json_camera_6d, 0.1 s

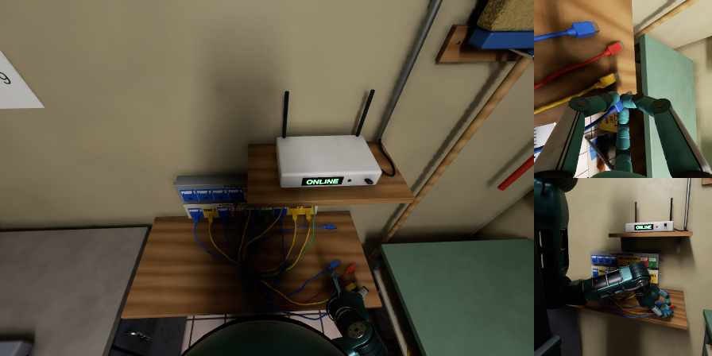R 273 355 684, 58 12 81, 80 9 -59, 10, tips 0 -15 153, 6 4 149, -15 9 153. Base. Camera 1678, 0 -68 -73
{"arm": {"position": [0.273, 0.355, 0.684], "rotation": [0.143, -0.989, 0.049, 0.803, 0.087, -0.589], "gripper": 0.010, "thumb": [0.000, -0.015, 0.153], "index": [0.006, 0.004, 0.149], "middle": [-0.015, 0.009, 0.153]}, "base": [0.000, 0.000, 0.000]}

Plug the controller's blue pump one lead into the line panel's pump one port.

{"arm": {"position": [0.273, 0.350, 0.680], "rotation": [0.143, -0.988, 0.049, 0.804, 0.087, -0.589], "gripper": 0.000, "thumb": [0.000, -0.008, 0.149], "index": [0.006, 0.004, 0.149], "middle": [-0.005, 0.002, 0.148]}, "base": [0.000, 0.000, 0.000]}
